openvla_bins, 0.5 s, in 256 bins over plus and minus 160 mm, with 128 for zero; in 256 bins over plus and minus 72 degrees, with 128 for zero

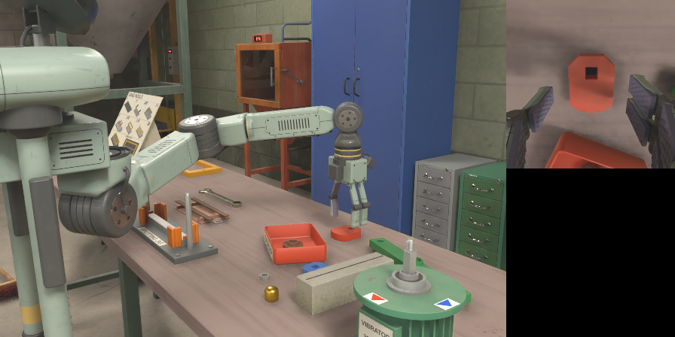R 231 117 1286, 2 97 23, 53 19 -82, 76. Base. Camera 469, -2 -97 -23

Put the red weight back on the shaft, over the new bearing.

128 136 130 128 128 128 154 128 128 128
